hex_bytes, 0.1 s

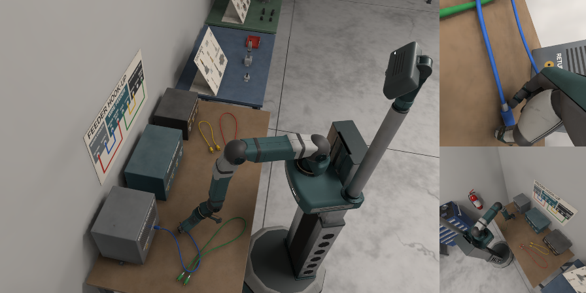R -121 1573 860, -37 86 36, -69 0 -72, 20, tips 14 22 125, 15 71 125, 6 43 74. Base. Camera 2438, 3 75 66, 100 -4 0

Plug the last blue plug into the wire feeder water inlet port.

80380080B800800800DF9800800800800800800800800800800800800
